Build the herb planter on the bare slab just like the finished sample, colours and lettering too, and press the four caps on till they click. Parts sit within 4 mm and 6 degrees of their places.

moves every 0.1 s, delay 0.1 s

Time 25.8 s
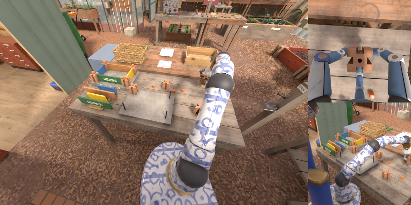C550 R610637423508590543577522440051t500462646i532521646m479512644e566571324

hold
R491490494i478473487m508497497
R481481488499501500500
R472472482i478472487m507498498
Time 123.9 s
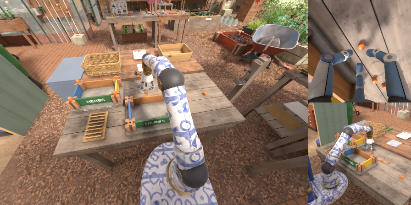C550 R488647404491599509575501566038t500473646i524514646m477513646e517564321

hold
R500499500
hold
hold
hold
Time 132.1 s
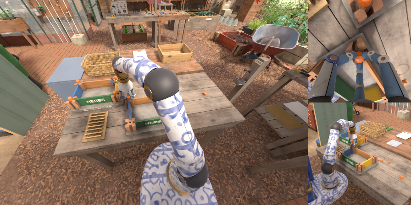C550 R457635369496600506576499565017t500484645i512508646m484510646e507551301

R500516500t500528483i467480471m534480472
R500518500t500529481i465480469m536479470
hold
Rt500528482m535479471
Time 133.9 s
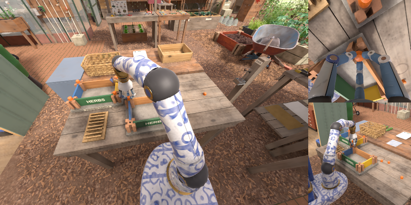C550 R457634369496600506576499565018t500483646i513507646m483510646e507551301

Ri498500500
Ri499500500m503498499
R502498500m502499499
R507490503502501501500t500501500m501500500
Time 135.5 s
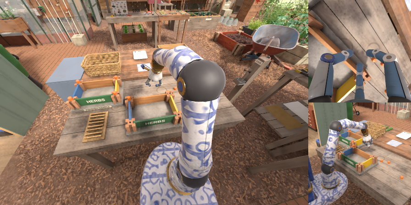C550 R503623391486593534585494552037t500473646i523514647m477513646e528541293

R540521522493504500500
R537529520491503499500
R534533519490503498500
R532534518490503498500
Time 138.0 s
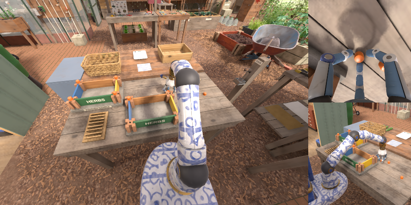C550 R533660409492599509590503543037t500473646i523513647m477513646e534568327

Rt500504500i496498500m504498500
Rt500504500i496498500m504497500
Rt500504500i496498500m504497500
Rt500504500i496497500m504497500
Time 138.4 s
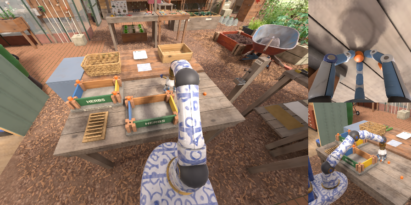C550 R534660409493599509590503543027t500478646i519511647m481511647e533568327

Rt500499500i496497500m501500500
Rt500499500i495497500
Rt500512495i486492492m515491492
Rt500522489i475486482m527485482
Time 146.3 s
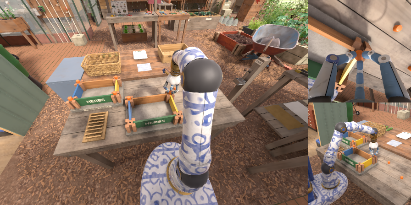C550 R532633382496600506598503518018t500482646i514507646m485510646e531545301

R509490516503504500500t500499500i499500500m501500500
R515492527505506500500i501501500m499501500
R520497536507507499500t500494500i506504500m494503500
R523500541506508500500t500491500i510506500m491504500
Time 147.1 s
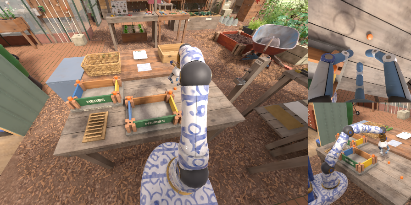C550 R545632406498599515600502501036t500473646i523513646m478513646e534556316

R513533523499506501500
R509528517499504500500
R506521512499503500500
R503511506
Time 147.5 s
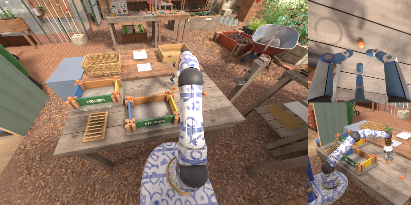C550 R551645416498599512600503493038t500473646i523513647m477514647e537569328

hold
hold
hold
R498507504
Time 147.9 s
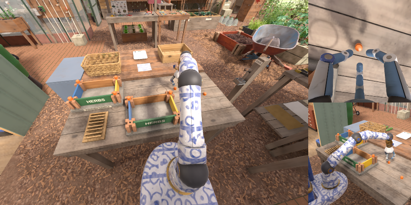C550 R552648417498599512600503492038t500473646i523513647m477514647e538571330

R496515507
R496521507
R498521504
R499519502
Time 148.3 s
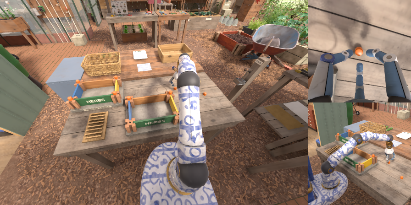C550 R551654419498599512600503492038t500473646i523513647m477514647e538575332

R500515501
R500509500
hold
hold
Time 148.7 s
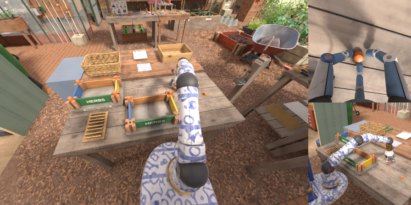C550 R550660420498599512600503492038t500473646i523513647m477514647e537578334

Rt500502500i498499500m502498500
Rt500504500i496498500m504497500
hold
Rt500504500i496497500m504498500
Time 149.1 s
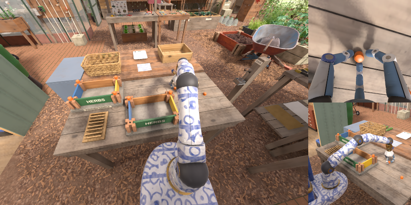C550 R550660420498599512600503492032t500476646i521512647m479512647e537577334

Rt500504500i496497500m504498500
Rt500504500i496497500m504498500
Rt500504501i495498500m504498500
Rt500504501i495498500m505497500
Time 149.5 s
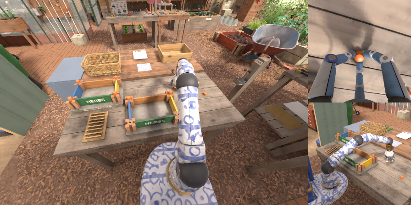C550 R550660420498599512600503492023t500480646i517509647m483510647e537577334

Rt500499500i495498500m500499500
Rt500511494i486492491m515491491
Rt500523486i472484479m529483479
Rt500526485i471483477m531483476
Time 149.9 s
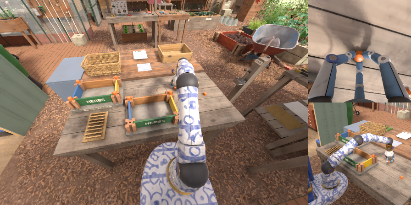C550 R550660420498599512600503492018t500482646i513508646m485508646e537577334

Rt500522488i475485482m528485481
hold
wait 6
R500497500
R500486500
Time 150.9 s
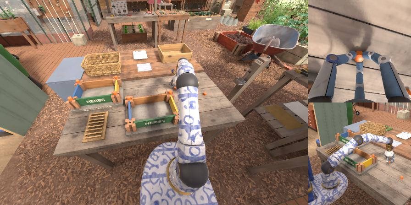C550 R550660420498599512600503492017t500483646i513508646m485508646e537577334

R500474500i476484481
R500470499
R500474500
R500485500
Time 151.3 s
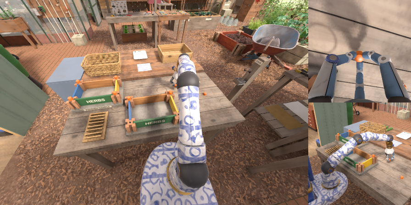C550 R550651420498599513600503492017t500482646i513508646m486508646e538575332

hold
hold
hold
R500491489502499500500
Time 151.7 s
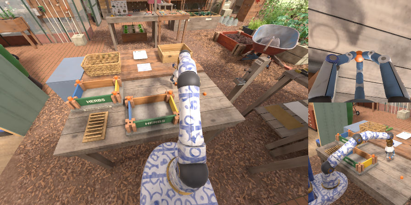C550 R550648420498599512600503492017t500482646i513508646m486508646e538574332

R499482478504500499500i476484482m526484481
R498473467507500498500t500523487i474483480m528483479
R497471462508500498500t500526484i471481476m531481475
R497469458508500499500t500523487i474483480m528483479
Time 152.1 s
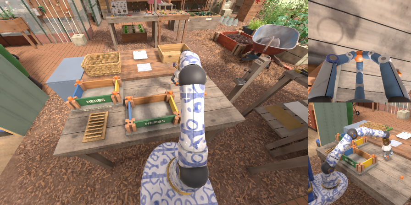C550 R550639410499598520600502492017t500482646i513507646m486508646e535561322

R498471456507501499500t500526485i471481477m531481475
R498476454505500499500t500529482i468480472m534480471
R497482452504500499500t500530481i467479471m535479469
R498488451503500499500
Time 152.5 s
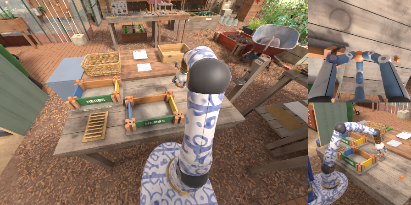C550 R549628391501595531600501493016t500483646i513507646m486508646e534543298

R497493449i467479470
R497497449
R497500449497500500500
R498500449494500500500
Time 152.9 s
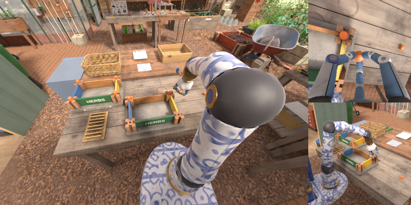C550 R547625370502594534600501493016t500483646i513507645m486508646e537536275

R498500449492500501500
R497500449490500502500
R497500450488500502500
R498499452487500502500
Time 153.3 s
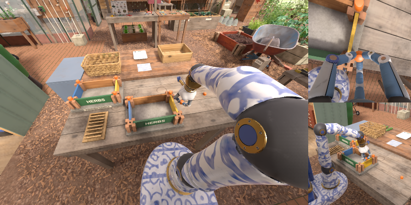C550 R546625348500597524600502493016t500483646i513507645m486508646e541534258

R498501455487500502500
R499507468490500501500
R499512482493500501500
R500509493495500501500t500528483i470480474m532480472
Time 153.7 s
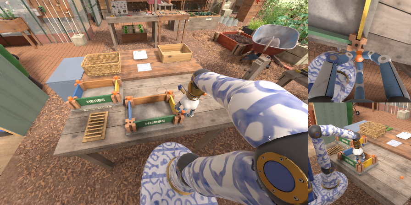C550 R545627331497599510600503493016t500483646i513507645m486508646e543535248

Rt500522487i476483481m527483480
Rt500522488i477483482m526483481
hold
R499500501
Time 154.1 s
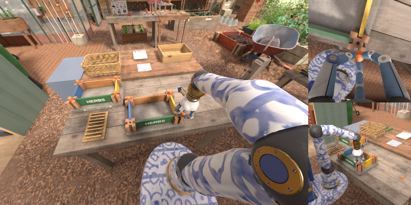C550 R545628330497600507600504493017t500482646i514507646m486508646e543535250

R495503507
R491506514
R491507514
R494507509
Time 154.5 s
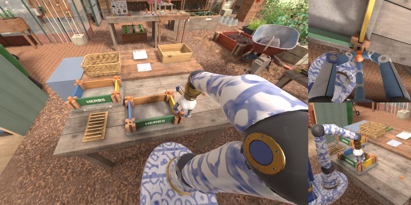C550 R542630333497600506600504493017t500482646i514507646m486508646e542534253

R497508504
R499508502
R500505500
hold
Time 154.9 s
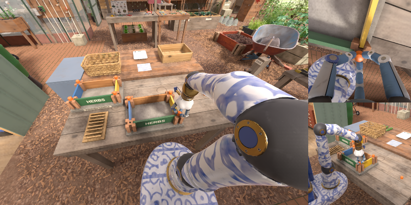C550 R541634335497600507600504493017t500482646i514507646m486508646e541534258

hold
hold
R500504500
R500508500
R500510500
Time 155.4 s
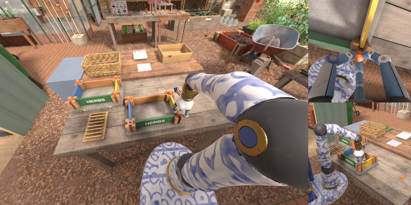C550 R541634335497600507600504493017t500482646i514507646m486508646e541534258

R500513500t500525485i473482479m528481477
R500515500t500528483i468482474m533481473
R500517500t500530481i465481470m535480470
hold
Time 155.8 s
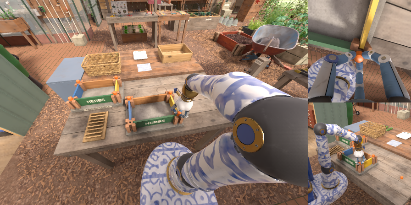C550 R541635336496600508600504492017t500482645i514507645m486508645e541534259

R500516500499500499500i466481471
hold
hold
R500510501t500528484i468482475m532481474
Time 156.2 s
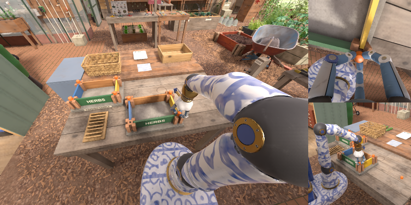C550 R541635336497600508600504492016t500482645i513507644m486508644e541534259

R500504500t500522489i473485482m526484482
R500501500t500516493i480489489m520488488
R500500500t500511496i486493493m514492493
R500500500t500509497i490494495m511494495
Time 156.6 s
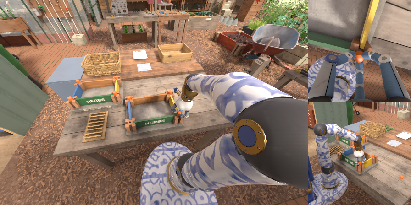C550 R541635335497600507600504492017t500482645i514507645m486508645e541534258

R500500500t500507497i492496496m508495496
R500498500t500506498i493497497m507496497
R501497500t500504499i495498498m505497498
R501495500t500503499i497498499m504497498
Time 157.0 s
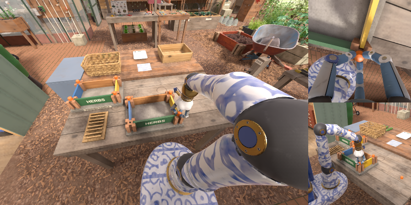C550 R541634335497600507600503493019t500481646i514508646m485509646e541534258

R500494500
R500496500
Rm502498499
Rt500502499
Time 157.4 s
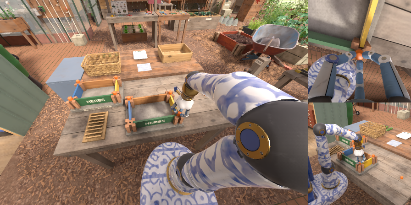C550 R541633335497600507600503492017t500482646i513508646m486508646e541534257

Ri499499499m502499499
R501499501
R508494507502501499500t500501500i499500500m501500500
R516490514505502498500t500499500i501501500m499500500
R526493523509503496500t500496501i504503501m496502501
R534498531512504494500t500490501i510505501m491505501
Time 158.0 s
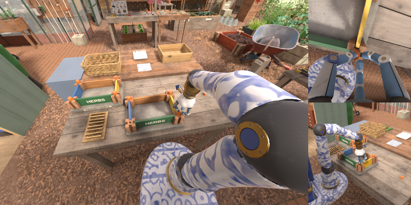C550 R544630338498599510600502491016t500483646i513507645m486508646e541534257

R538500535513505494500t500492500i509505501
R538500535512505494500t500495500m494503500
R539500534510504495500m497502500
R539500536509504496500
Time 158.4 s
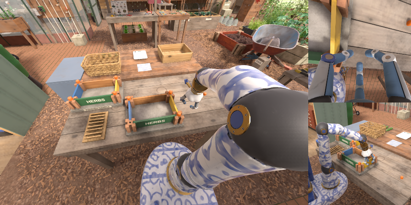C550 R560629353507596526599497484035t500474646i522512646m478513647e540534263

R539501536506505498500i501501500
R540500537504504500500
R539500537501504501500
R539502537499504501500
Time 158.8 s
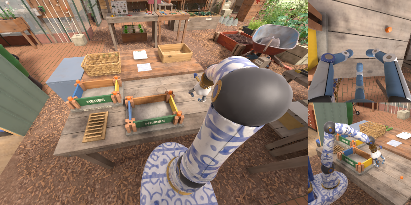C550 R577629368512593534598496478037t500473647i523513646m477514647e540536278

R539507536497504502500
R538513536495504503500
R536520534494504504500
R534525533493503504500
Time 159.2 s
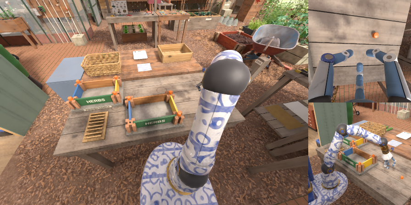C550 R594632383510596528596498472037t500473647i523514646m477514647e545545301

R533527532492503503500
R531527530492503503500
R525521523494503503500
R518515516496502502500
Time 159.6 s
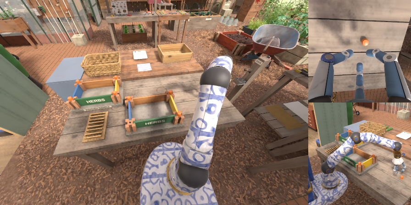C550 R608644396506599515595499468037t500473647i523514646m477514647e557564322

R509508509
hold
hold
hold
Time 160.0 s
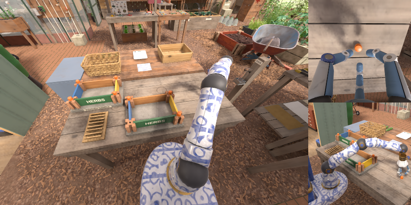C550 R613648400504599511594500466037t500473647i523514646m477514647e563574327

R500508503
R499516506
R499521506
R499521504
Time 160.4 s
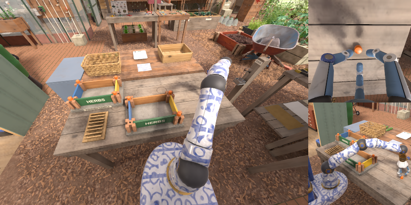C550 R613651401504599511594500466037t500473647i523514646m477514647e563576328

R499519502
R500515501
R500509500
hold
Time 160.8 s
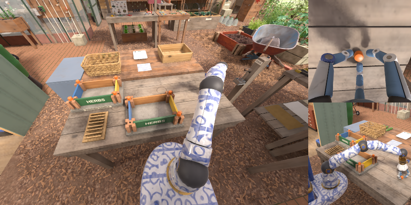C550 R612659403504599511594500466037t500473647i523514646m477514647e563579330

hold
Rt500503500i498499500m502498500
Rt500505500i496498500m504497500
Rt500505500m504497500
Rt500505500i496498500m505498500
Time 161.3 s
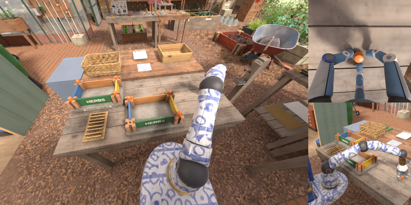C550 R612660403504599512594500466033t500476647i522513646m478512647e563579330

Rt500505500i496497500m505498500
Rt500505500i496497500m505498500
Rt500503500i496497500m502498500
Rt500499500i496498500m500499500
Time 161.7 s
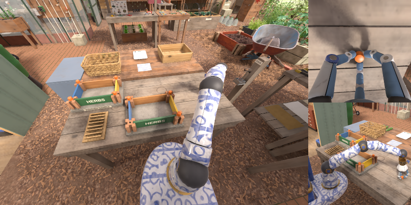C550 R612660403504599512594500466023t500481647i517510647m483511647e563579330

Ri496498500
Rt500508496i492496496m510493495
Rt500521489i479488486m525485484
Rt500526486i474485480m530483479
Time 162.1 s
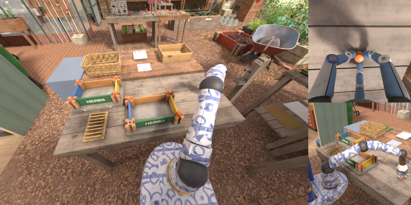C550 R612660403504599512594500466021t500481647i514508647m483510647e563579330

Rt500524487i475485481
hold
hold
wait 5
R500497500
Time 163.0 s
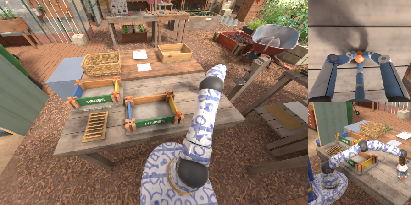C550 R612660403504599512594500466017t500484646i513508646m485510646e563579330

R500486500
R500474500
R500470499
R500474499
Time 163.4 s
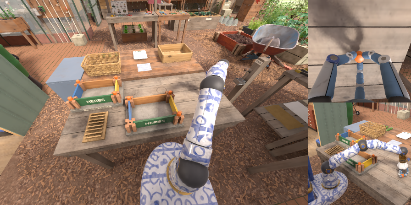C550 R612653403504599512594500466017t500484646i513508646m485510646e563578329

R500486500
R500495500t500522488i476484482m528482480
hold
hold
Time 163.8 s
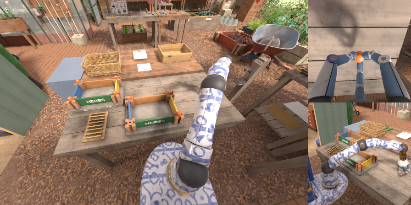C550 R612648403504599512594500466017t500483646i513508646m485510646e563576328

R489493493501500500500
R477486486503499501500
R467479480505498501500t500524486i474484480m529481478
R462477477505498501500t500527484i471482476m532479474
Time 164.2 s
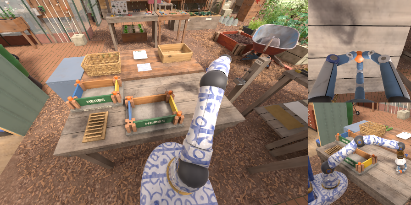C550 R606644399503599515594502467017t500483646i514507646m485510646e559569325

R460476475505498501500t500530481i468481472m535477469
R459476474505498502500t500531480i467480470m536477467
R460476474504497502500m536477468
R459477474504497502500i467480471
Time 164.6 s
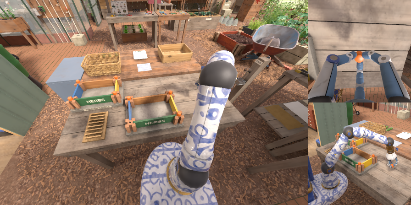C550 R588634389501597524595506471016t500483646i513507645m485509646e548550309

R458479474504498501500
R457482474504498501500
R456485473503498501500
R456488473502498501500
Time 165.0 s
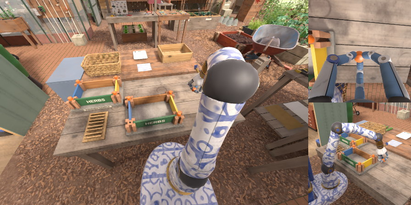C550 R570625378500595531596509475016t500483646i513507645m486509646e541539290

R455492473502497501500
R455495473
R455497473500498500500
R454499473500497499500
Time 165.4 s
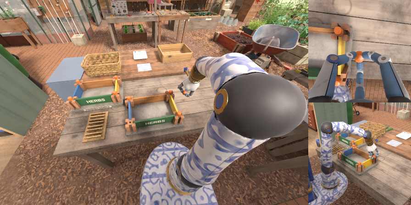C550 R551622366498594534597510478016t500483646i513507645m486509646e539535271

R454500472
R455500473499498500500t499528483i470481475m532478472
R455500473498497500500t499531480i468479471m535476468
R455500473497497499500t499531480
